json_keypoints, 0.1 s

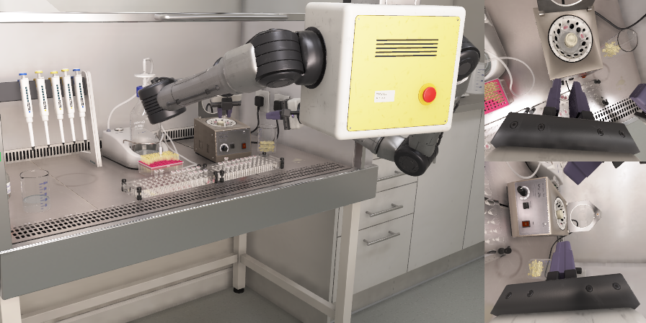R 629 -43 167, 73 66 -17, 13 11 99, 0. L 649 117 185, 57 -18 -80, -23 -97 5, 17. Base. Camera -1080 781 550, 89 -37 -28, -38 -92 3
{"right": {"points": [541.2, -122.1, 188.0, 628.1, -44.4, 157.5, 630.6, -42.1, 177.2]}, "left": {"points": [580.0, 138.7, 281.2, 644.7, 99.3, 186.2, 653.2, 135.7, 184.3]}, "base": [0.0, 0.0, 0.000]}

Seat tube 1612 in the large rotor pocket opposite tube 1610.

{"right": {"points": [541.4, -122.3, 188.0, 628.2, -44.6, 157.4, 630.8, -42.3, 177.3]}, "left": {"points": [601.5, 115.6, 285.0, 669.5, 87.9, 188.5, 672.3, 123.0, 186.8]}, "base": [0.0, 0.1, 0.000]}
